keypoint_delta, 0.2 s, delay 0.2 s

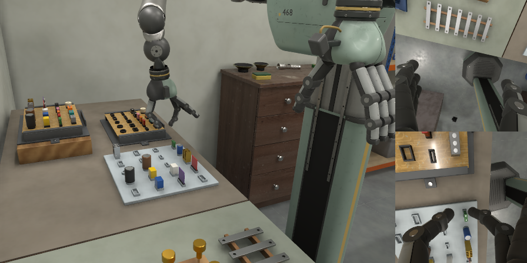R -93 359 976, 9 99 5, 90 -11 41, 21, tips 0 -20 145, 23 100 132, 0 19 147, -23 102 130. L 228 160 491, 1 100 -1, -55 1 84, 126, tips 0 76 145, 23 -74 147, 0 -74 147, -23 -74 147. Base. Camera 433, 1 37 93, 100 -3 0

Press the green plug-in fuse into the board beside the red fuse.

R528525468496501496504501500t500500500i500503497m500500500r500501499 L500500500 B500500500
